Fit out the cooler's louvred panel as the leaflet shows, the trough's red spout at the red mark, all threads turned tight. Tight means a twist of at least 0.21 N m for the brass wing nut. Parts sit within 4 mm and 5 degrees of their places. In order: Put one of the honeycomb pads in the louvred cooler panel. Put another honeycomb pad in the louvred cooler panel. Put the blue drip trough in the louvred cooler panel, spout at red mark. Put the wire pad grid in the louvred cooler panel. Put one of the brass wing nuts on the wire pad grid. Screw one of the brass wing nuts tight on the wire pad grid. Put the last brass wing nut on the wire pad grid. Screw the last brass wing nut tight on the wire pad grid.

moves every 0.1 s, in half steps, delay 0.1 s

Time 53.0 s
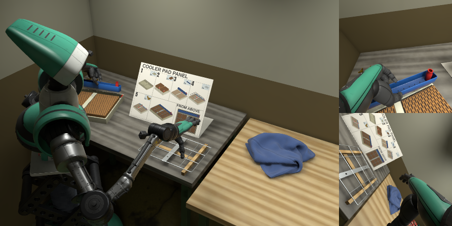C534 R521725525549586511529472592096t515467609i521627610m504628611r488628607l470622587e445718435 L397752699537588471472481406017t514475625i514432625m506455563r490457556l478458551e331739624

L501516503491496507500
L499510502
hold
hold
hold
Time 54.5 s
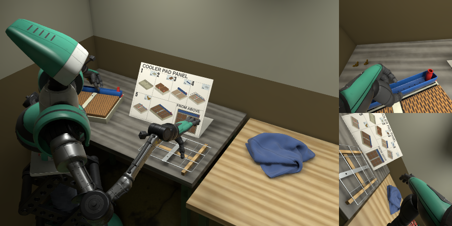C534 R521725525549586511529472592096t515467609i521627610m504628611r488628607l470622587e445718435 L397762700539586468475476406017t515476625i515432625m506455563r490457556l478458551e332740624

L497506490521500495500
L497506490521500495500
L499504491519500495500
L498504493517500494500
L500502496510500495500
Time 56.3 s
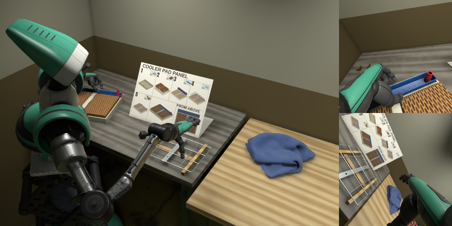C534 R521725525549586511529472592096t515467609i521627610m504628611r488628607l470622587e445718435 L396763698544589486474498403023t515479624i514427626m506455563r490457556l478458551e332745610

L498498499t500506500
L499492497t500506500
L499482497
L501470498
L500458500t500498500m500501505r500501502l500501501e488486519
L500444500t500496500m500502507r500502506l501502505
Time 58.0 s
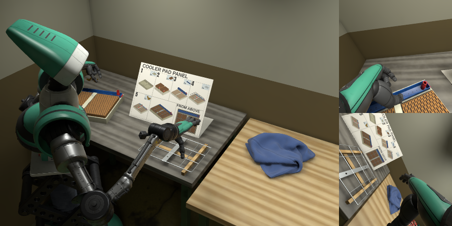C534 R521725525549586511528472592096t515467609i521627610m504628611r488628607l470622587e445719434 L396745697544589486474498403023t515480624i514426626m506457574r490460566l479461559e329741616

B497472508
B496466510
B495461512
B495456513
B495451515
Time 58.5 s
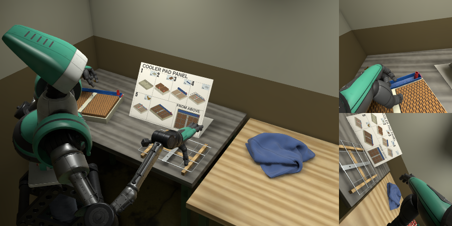C534 R524725514549586513525472592096t515467609i521627610m504628611r488628607l470622587e451719420 L394745682545589488477498403023t515480624i514426626m506457574r490460566l478461559e329741599

B494448516
B494446516
B494444517
B493443517
B493443517
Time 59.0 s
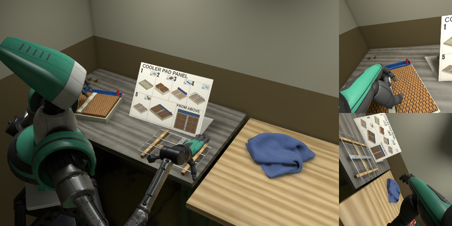C534 R530725494548586516520472594096t515467609i521627610m504628611r488628607l470622587e462719397 L390744654545589490483498402023t515480624i514426626m506457574r490460566l478461559e330741568

B494444517
B494446517
B494449515
B494453514
B495457513
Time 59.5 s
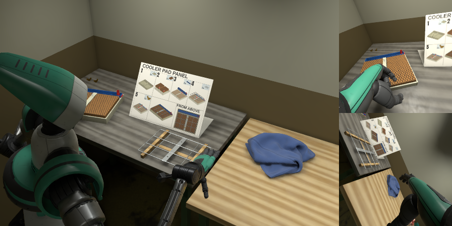C534 R538725474547586519514472595096t515467609i521627610m504628611r488628607l470622587e476719373 L388744625546589493489498401023t515480624i514426626m506457574r490460566l478461559e334741536

B496463511
B496469509
B497476507
B498482506
B499489503
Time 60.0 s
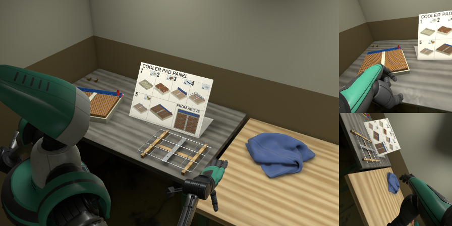C534 R543725461546586521511471595096t515467609i521627610m504628611r488628607l470622587e485719358 L388744607546589495493498400023t515480624i514426626m506457574r490460566l478461559e337741515

hold
hold
hold
hold
hold
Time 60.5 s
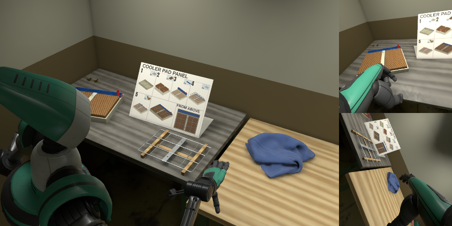C534 R544725460546586521510472595096t515467609i521627610m504628611r488628607l470622587e487719356 L388745605546589495493498400023t515480624i514426626m506457574r490460566l478461559e337741512

L532500501506510500500t500501500i501500500
L566502506516520504500t500507500i500494500
L599504504529526509500t500512500i500488500
L623506498543530512500t500516500i500484500
L635506490553530514500t500518500i500483500
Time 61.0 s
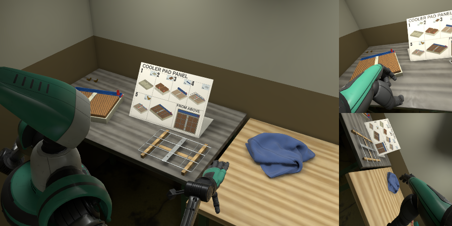C534 R544725460546586521510472595096t515467609i521627610m504628611r488628607l470622587e487719356 L400745606543590500481509402032t515486624i515421626m506457574r490460566l478461559e339742515

L638506482554528516500t500517500i500483499
L635508477552526516500t500513500i500488499
L635510473546526515500
L633512467534526513500
L630512462524526511500
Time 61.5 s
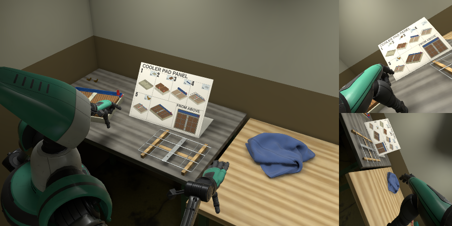C534 R544725460546586521510472595096t515467609i521627610m504628611r488628607l470622587e487719356 L435748602533589531453543423067t515509624i515397625m506457574r490460566l478461559e347747521

L627512459510524512500
L627510454501524515500
L626506452488522519500
L624504449479522526500
L623504449473520530500
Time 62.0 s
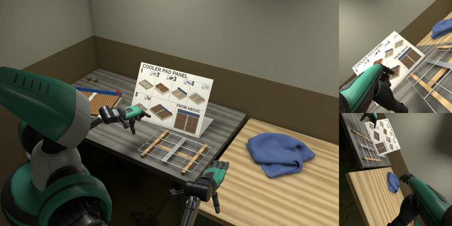C534 R544725460546586521510472595096t515467609i521627610m504628611r488628607l470622587e487719356 L470751591528592529432540439067t515509624i515398625m506457574r490460566l478461559e365750539

L619508447472520534500
L616518444473518530500
L607530445475516525500
L582536454483512517500
L555534468492508510500
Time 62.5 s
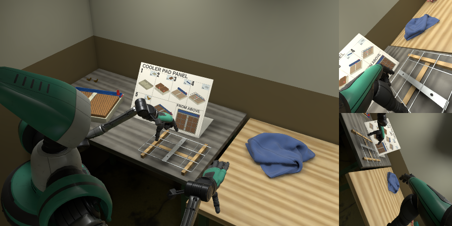C534 R544725460546586521510472595096t515467609i521627610m504628611r488628607l470622587e487719356 L500756576504600504415505447067t515509624i515398625m506457574r490460566l478461559e401744553

L528522483
L509508493
hold
hold
L502514494501502498500
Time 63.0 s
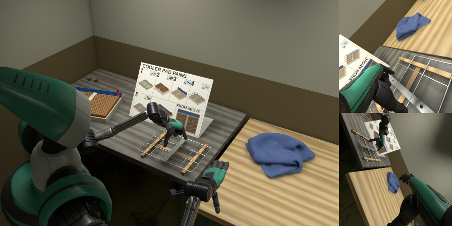C534 R544725460546586521510472595096t515467609i521627610m504628611r488628607l470622587e487719356 L508761571499600500413500450067t515509624i515398625m506457574r490460566l478461559e409744551

L506530490
L505542491500502500500
L501542496
L500536500
L499528502
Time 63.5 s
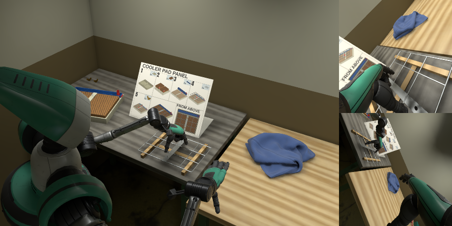C534 R544725460546586521510472595096t515467609i521627610m504628611r488628607l470622587e487719356 L509770569500600500413500451067t515509624i515398625m506457574r490460566l478461559e407747548

L500514500
Lt501500500
hold
hold
L492500503500498500500t501492501i500505500
L488502508499496497500
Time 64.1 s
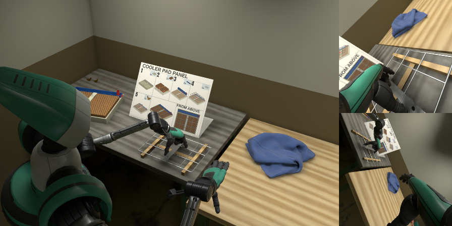C534 R544725460546586521510472595096t515467609i521627610m504628611r488628607l470622587e487719356 L509772569500600501413500451067t514510623i515398625m506457574r490460566l478461559e406747548

L491502507499492497500t500493501i500503500
L497500503500488500500t500495500i500495499
L498498499500488500500t500495500i500493498
L500498500500488500500
L500498500500492500500t500495500
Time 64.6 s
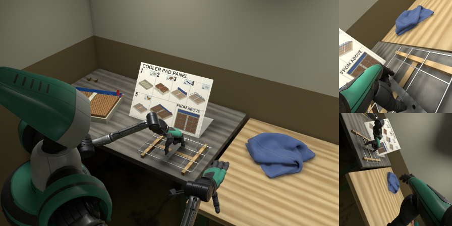C534 R544725460546586521510472595096t515467609i521627610m504628611r488628607l470622587e487719356 L507773570501600500417501445055t514499624i515402626m506457574r490460566l478461559e405748547

L500500500500494500500t501495500
Lt501495500
Lt501495500
Lt501495500
Lt501495500
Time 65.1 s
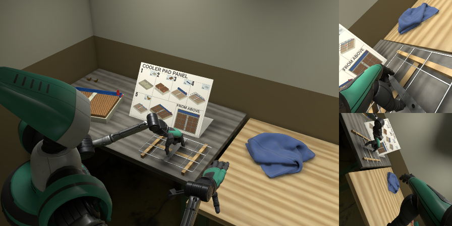C534 R544725460546586521510472595096t515467609i521627610m504628611r488628607l470622587e487719356 L507773570501600500419501441051t514494624i515401626m506457574r490460566l478461559e406748547

Lt501497500i500501500
L500498500t501491500i500507502m500500498r500500498l500500499
L500496500t501485499i500514502m500500497r500500497l501500497
L500492500t501483499i500514502m500500497
L500488500t501483499i500515502m500500497r500500497l501499497
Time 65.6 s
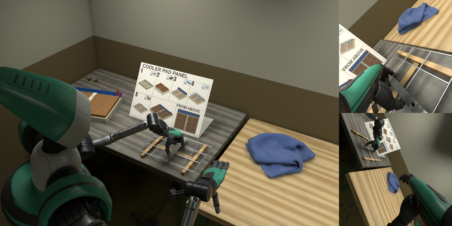C534 R544725460546586521510472595096t515467609i521627610m504628611r488628607l470622587e487719356 L507773570501600500419501441045t515491624i515404627m506457573r490460564l479461558e406748547

L500482500t501482498m500500497r500500497
L500478500i501516501m500500497l500500498
L498470499t501484498m500500497r500500497l500500498
L498464499
L500458500m500500497r500499497l500499498
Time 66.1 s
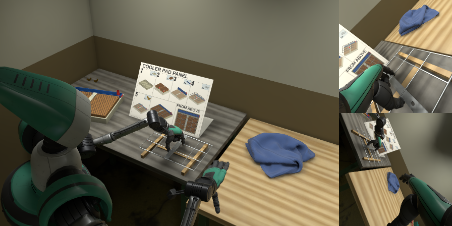C534 R544725460546586521510472595096t515467609i521627610m504628611r488628607l470622587e487719356 L507768571501600500419501441043t515489624i515405626m506457568r490460560l479460554e407747547

L500452500
L498448499i500515502m500500497l500499498
L500452500m500499498r500499499
L500462500t500482498i500517501l500499499
L501476498
